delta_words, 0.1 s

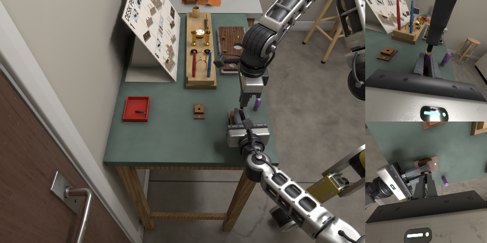R 172 585 506, 0 100 0, 2 0 100, 7. L 172 644 508, -6 17 98, 100 0 6, 13. Base. Camera 1553, -1 80 59, 100 1 0

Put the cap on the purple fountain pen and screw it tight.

R tipaway 0 open 23 L left 1 down 2 tipaway 0 close 12 B500500500
